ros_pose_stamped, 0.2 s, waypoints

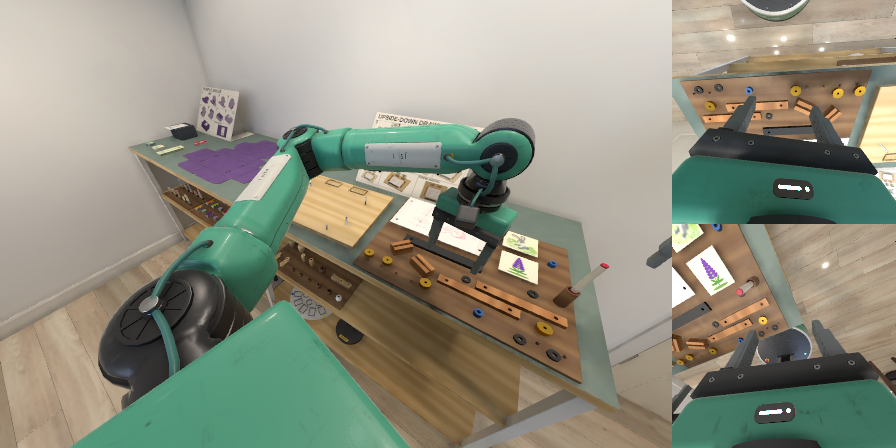R 647 -149 227, -1 1 -100, -4 -100 0, 80. L 490 132 171, -1 -1 -100, 3 100 -1, 80. Base. Head 48 39. Camera 113 60 496, 52 58 -63, 74 -67 0
right_pose: {position: {x: 0.6473, y: -0.1494, z: 0.2270}, orientation: {x: -1.000, y: 0.022, z: 0.004, w: 0.003}}
right_gripper: {position: 0.0800}
left_pose: {position: {x: 0.4903, y: 0.1318, z: 0.1706}, orientation: {x: -0.016, y: -1.000, z: 0.003, w: 0.004}}
left_gripper: {position: 0.0800}
base: {forward: 0.0000, left: 0.0000, turn_left: 0.000}
head: {pan: 0.832, tilt: 0.679}

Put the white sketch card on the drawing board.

right_pose: {position: {x: 0.6472, y: -0.1480, z: 0.2273}, orientation: {x: -1.000, y: 0.022, z: 0.004, w: 0.001}}
left_pose: {position: {x: 0.4906, y: 0.1334, z: 0.1708}, orientation: {x: -0.016, y: -1.000, z: 0.004, w: 0.004}}
base: {forward: 0.0161, left: 0.0427, turn_left: 0.039}
